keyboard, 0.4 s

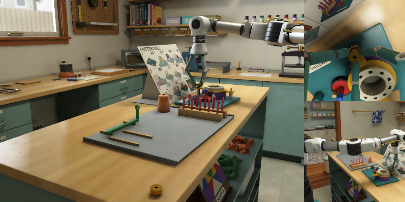R 234 236 1380, 2 100 -2, 99 -2 -11, 18, tips 0 -15 198, 14 9 199, -11 9 199. Camera 311, 0 23 97, 100 1 0

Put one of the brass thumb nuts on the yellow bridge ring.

> f1 e46 x15
